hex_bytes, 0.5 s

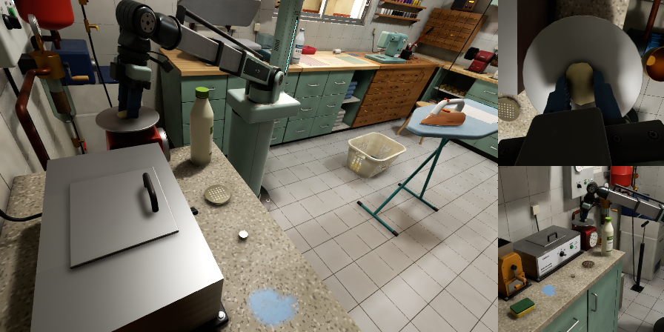R -283 305 592, -17 97 -20, -76 0 65, 31. Camera 492, 8 60 80, 99 -13 0

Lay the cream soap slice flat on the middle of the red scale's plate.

80080080080080080065D
